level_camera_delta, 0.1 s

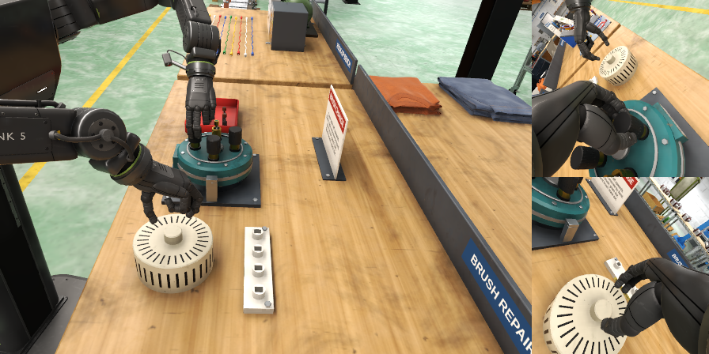R -131 436 515, 0 100 0, 91 0 41, 46, tips 12 10 104, 20 68 105, 6 69 105, -9 33 56, -18 32 50. L -130 423 796, 1 100 1, -8 -1 100, 22, tips 14 -21 104, 21 -56 105, 6 -55 106, -8 -35 48, -18 -34 43. Base. Camera 1435, 4 56 83, 100 -7 0

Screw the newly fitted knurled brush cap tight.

R500500500500500500500t500500500i500500500m500500500r500500500l500500500 L498501501500541501485t502472490i497518494m499517492r500500500l500500500 B500500500
